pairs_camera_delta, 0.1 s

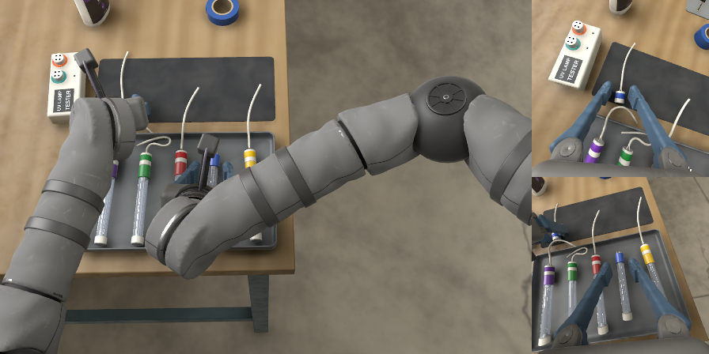R -88 -6 941, 3 -32 95, 100 3 -2, 34. L -248 -121 1014, -13 -23 96, 98 -19 8, 33. Camera 903, 0 -40 -92

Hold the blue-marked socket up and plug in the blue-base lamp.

R: position x=+0 y=+1 z=+17 rotation rx=+0.1 ry=-0.2 rz=-0.1 | L: position x=+0 y=+0 z=+1 grip=+1
